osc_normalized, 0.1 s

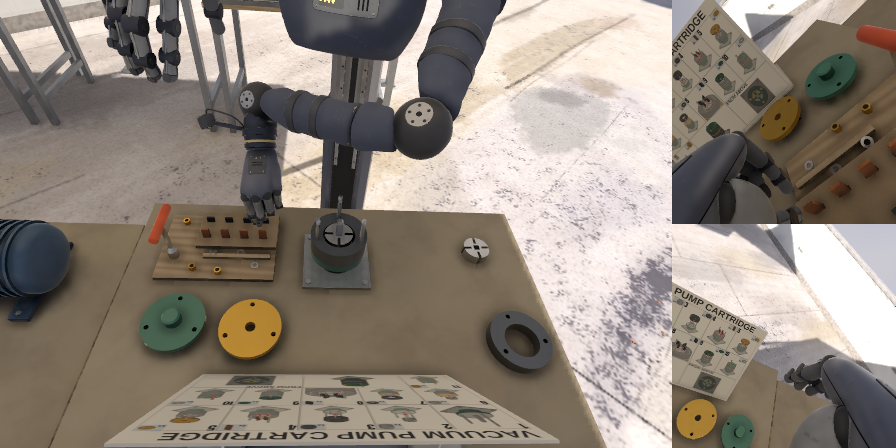R 510 -85 1316, 0 0 -100, 100 0 0, 96, tips 15 -12 123, 21 106 124, 4 106 125, -13 107 122, -28 104 102. L 397 -92 928, 4 10 -99, -97 -23 -6, 5, tips 15 -33 125, 16 -61 126, 6 -44 74, -10 -40 66, -21 -39 59. Base. Camera 864 145 1490, -65 -11 -75, -23 97 6

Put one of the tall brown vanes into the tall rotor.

[0.000, 0.000, 0.000, 0.000, 0.000, 0.000, -1.00, 0.000, 0.000, 0.000, 0.000, 0.000, 0.000, 0.000, 0.000, 0.000, 0.000, 0.000, 0.000, 0.000, 0.000, 0.000, 0.002, -0.002, -0.013, 0.000, 0.000, 0.000, 0.89, 0.000, 0.000, 0.000, 0.000, 0.000, 0.000, 0.000, 0.000, 0.000, 0.000, 0.000, 0.000, 0.000, 0.000, 0.000, 0.000, 0.000, 0.000]
